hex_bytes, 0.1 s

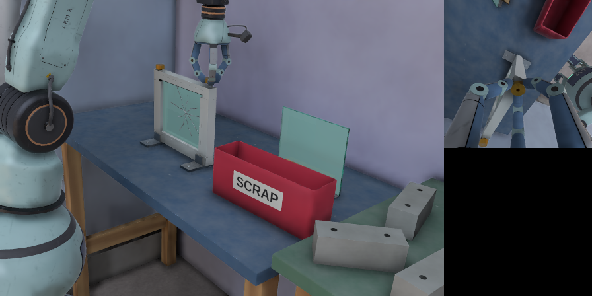R -16 265 1167, 0 100 1, -80 0 -59, 20, tips 0 -18 147, 16 9 146, -16 9 146. Base. Camera 512, 2 36 93, 100 -5 0

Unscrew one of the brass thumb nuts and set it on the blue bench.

8007E07AB80080187EF5D800800800800800800800800800800800800
